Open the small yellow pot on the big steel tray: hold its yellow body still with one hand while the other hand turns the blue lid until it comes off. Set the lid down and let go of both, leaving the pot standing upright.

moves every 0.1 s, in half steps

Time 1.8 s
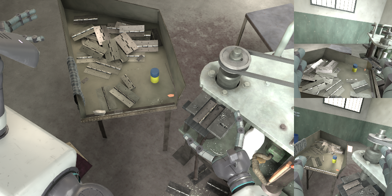C557 R537686341472507596593476529126t500425646i512574647m488574647e506650208 L396685442592507538538491408126t500575645i512426647m488426647e300732354

R498496498 L498498498
R500506500e508476514 L498508500
R500526502498500500500e514446538 L500526502498500500500e504526506
R500542504e512438558 L500542504e508546508
R498544502e504446568 L500544502e508556512
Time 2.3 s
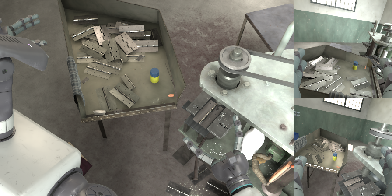C557 R538693342472508596593477529126t500425646i512574647m488574647e507641215 L396692443592508538538490408126t500575645i512426647m488426647e301737354

R496526498502500500500e494456562 L498528498e510552512
Re494456552 L496504494e510534510
R496490494504500498500e498466532 L494490492504500498500e508514506
Re506486514 Le504502502
hold
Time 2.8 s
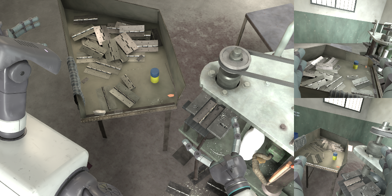C557 R537695341472507596593475529126t500425646i512574647m488574647e505632226 L395693442592507538538491408126t500575645i512426647m488426647e302745355

hold
R498502502 L502500502t500499500i500501500m500501500
R492508512498500502500t500506500i500494500m500494500 L514506506502506504500t500494500i500506500m500506500
R486518526496498502500t500512500i500489500m500489500 L534516510504514508500t500488500i500512500m500512500
R480532546492496504500t500511500i500489500m500489500 L558528516506522514500t500488500i500512500m500512500
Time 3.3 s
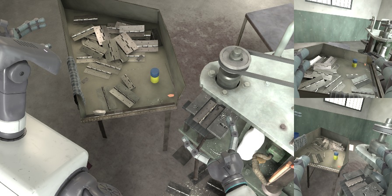C557 R536698345471508595593477530115t500434646i512565647m488565647e508633226 L401696444594510532532494406115t500566646i512435647m488435647e302744359

R476542560492496504500t500510499i500490499m500490499 L574536522508526518500t500490500i500511500m500511500
R472546566492496504500t500507500i500489500m500489500 L582538524508528522500t500493500i500511500m500511500
R470546564492496504500t500506500i500489500m500489500 L586538524506526524500t500495500i500511500m500511500
R468544566492496504500t500505500i500488500m500488500 L586540522504524528500t500495500i500511500m500511500e516452622
R468542566494496504500t500506500i500489500m500489500 L584540520502522530500t500494500i500511500m500511500e528452618
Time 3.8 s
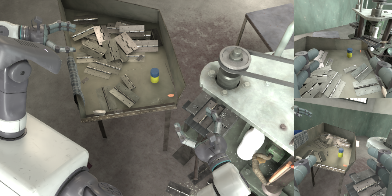C557 R528710363466514593592484536088t500444646i512549647m488549647e523646231 L423708449595529510509504400088t500556646i512451647m488451647e303736387

R468542566496498504500t500507500i500489500m500489500 L584540520500520530500t500493500i500511500m500511500e542454614
R468542564496498504500t500508500i500489500m500489500 L582540520498518532500t500492500i500512500m500512500e560462606
R468542566496498502500t500509500i500495500m500495500 L582538516498518534500t500491500i500510500m500510500e580470596
R468542568496498502500t500509500i500495500m500495500 L582536514498516536500t500491500i500505500m500505500e596478588
R466540568496498502500t500509500 L582536512498514536500t500491500i500503500m500503500
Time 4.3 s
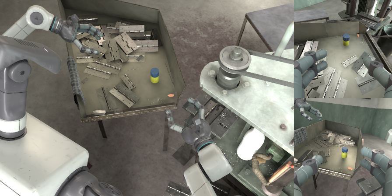C557 R520722381464516592592488538065t500456646i512538647m488538647e536668239 L444719454582557495492502400063t500544646i512464647m488464647e319726413

R468540566t500504500i500499500m500499500 L580536510498512536500t500491500
R466538566498500500500t500507499i500491499m500491499 L580534508498512536500t500498499i500504499m500504499
R468540566496500502500t500502500i500499500m500499500 L578534506500510536500t500487498i500512498m500512498
R468538566t500506499i500496499m500496499 L576532504500508536500t500497500i500501500m500501500
R466538566496502500500t500501500i500503500m500503500 L576532502500506536500t500490498i500505499m500505499
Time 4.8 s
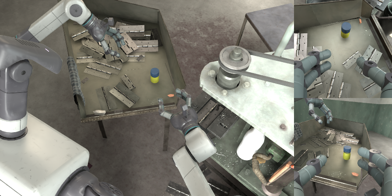C557 R512734399463517591591490539053t500463645i512533646m488533646e541695251 L465730456558580486483496402045t500533645i512471646m488471646e348720428

R468540566496504500500 L576532498502506538500t500503501i500494501m500494501
R470542566496506498500 L574530494504506538500
R472544568494506498500 L576528490504504538500t500504501
R474544566492508498500 L572528486506502536500i500498500m500498500
R476544566490510498500 L572524480510502536500
